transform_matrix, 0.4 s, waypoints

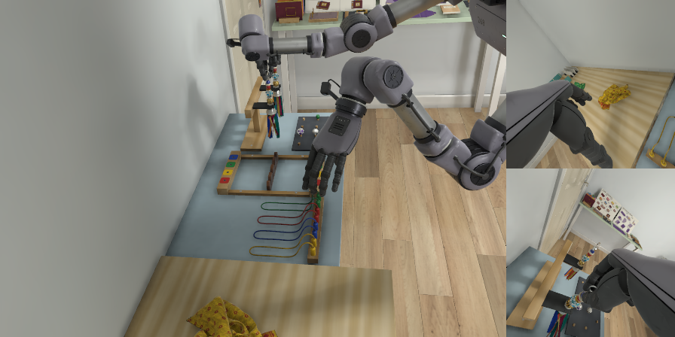R 625 -400 276, -1 1 -100, -46 -89 -1, 3, tips 14 36 124, 21 51 124, 5 57 125, -12 43 56, -28 40 51. L 560 266 330, 9 0 -100, -67 -74 -7, 96, tips 15 12 123, 26 -105 124, 5 -106 125, -16 -106 122, -40 -102 103. Base. Camera 712 1066 934, 0 -82 -58, -99 8 -11
right matrix: 0.889 -0.459 -0.006 0.625 -0.459 -0.889 0.010 -0.400 -0.010 -0.006 -1.000 0.276; gripper: 0.003; thumb: 0.014 0.036 0.124; index: 0.021 0.051 0.124; middle: 0.005 0.057 0.125; ring: -0.012 0.043 0.056; little: -0.028 0.040 0.051
left matrix: 0.733 -0.674 0.093 0.560 -0.678 -0.736 0.003 0.266 0.066 -0.065 -0.996 0.330; gripper: 0.096; thumb: 0.015 0.012 0.123; index: 0.026 -0.105 0.124; middle: 0.005 -0.106 0.125; ring: -0.016 -0.106 0.122; little: -0.040 -0.102 0.103
base: 0.000 0.000 0.000

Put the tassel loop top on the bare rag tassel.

right matrix: 0.888 -0.460 -0.006 0.624 -0.460 -0.888 0.009 -0.399 -0.009 -0.005 -1.000 0.277; gripper: 0.000; thumb: 0.015 0.048 0.120; index: 0.021 0.050 0.124; middle: 0.005 0.047 0.120; little: -0.027 0.040 0.051
left matrix: 0.732 -0.675 0.093 0.560 -0.678 -0.735 0.003 0.266 0.067 -0.065 -0.996 0.330
